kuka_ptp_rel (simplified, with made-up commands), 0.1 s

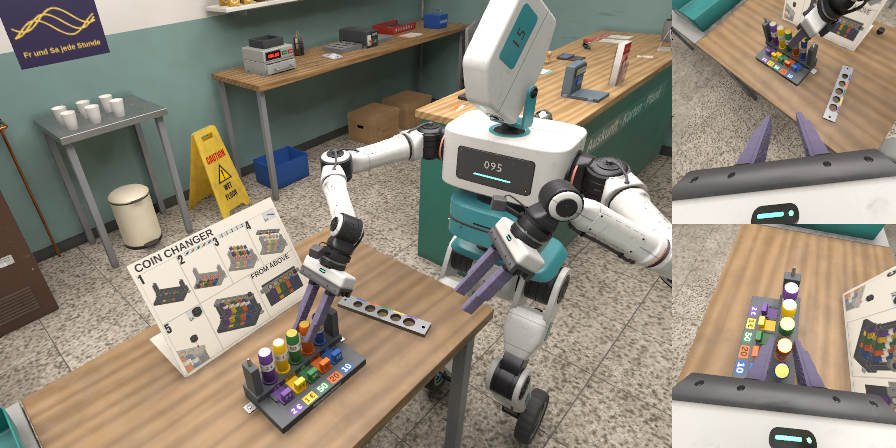R joints 88 29 -92 77 -123 67 62, 699 -177 106, 60 -6 -80, -10 -100 0, 34. L joints 79 45 -53 107 -95 85 8, 528 128 246, 39 -43 -82, -75 -66 -1, 45. Torso joints 312. Base. Camera 1215 419 878, -63 -57 -53, -64 76 -6

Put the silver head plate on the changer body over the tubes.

R: PTP_REL {A1 0.59, A2 0.13, A3 0.34, A4 0.03, A5 0.56, A6 0.55, A7 -0.52}
